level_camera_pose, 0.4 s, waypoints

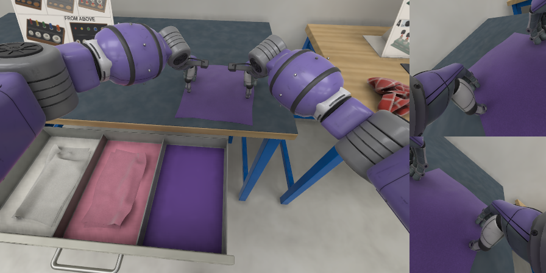R 152 438 523, 3 100 3, 11 -3 99, 44, tips 15 17 124, 21 77 126, 4 76 126, -12 77 122. L -51 437 551, -3 100 3, -18 2 -98, 45, tips 15 -17 124, 21 -77 126, 4 -76 126, -13 -77 122. Base. Head 6 54. Camera 1278, 0 81 58, 100 0 0
R538610381503600503511497599044t500500500i500500500m500500500r500500500 L487609388497600503482502402045t500500500i500500500m500500500r500500500 B500500500 E500500

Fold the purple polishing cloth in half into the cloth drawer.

R538611381503600502511498599044 L487611388497600503482502402045
